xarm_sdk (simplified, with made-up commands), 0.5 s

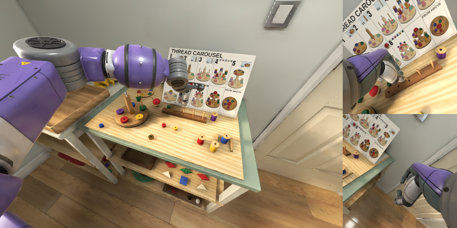R 534 -345 231, 0 0 -100, 99 17 0, 12, tips 17 28 106, 18 66 108, 6 43 74, -10 40 66. L 627 113 90, 0 0 -100, -100 0 0, 0, tips 15 -35 125, 17 -52 126, 6 -44 71, -10 -40 63. Base. Head 20 43. Camera 190 28 436, 69 24 -68, 33 -94 0
right.set_servo_cartesian([533.7, -344.9, 231.4, -179.8, 0.0, 99.8])
right.set_gripper_position(109)
right.move_thumb(17.0, 27.5, 106.3)
right.move_index(17.7, 66.3, 107.8)
right.move_middle(5.9, 43.3, 74.1)
right.move_ring(-9.7, 39.9, 65.8)
left.set_servo_cartesian([626.9, 112.8, 89.7, 179.7, 0.0, -89.9])
left.set_gripper_position(0)
left.move_thumb(15.0, -34.9, 125.2)
left.move_index(16.6, -51.8, 125.6)
left.move_middle(6.4, -43.6, 71.4)
left.move_ring(-9.9, -40.2, 63.2)
base.move(0.0, 0.0, 0.0)
head.move(19.6, 43.2)

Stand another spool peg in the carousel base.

right.set_gripper_position(110)
right.move_thumb(16.9, 27.3, 106.3)
right.move_index(16.9, 66.4, 107.7)
right.move_middle(5.9, 43.4, 74.3)
right.move_ring(-9.8, 39.9, 65.9)
left.set_servo_cartesian([630.5, 121.5, 129.8, 179.7, 0.0, -89.9])
left.move_thumb(15.8, -40.1, 123.8)
left.move_index(16.6, -51.7, 124.9)
left.move_middle(6.4, -43.5, 71.9)
left.move_ring(-9.9, -40.2, 63.7)
base.move(0.0, 0.1, 0.0)
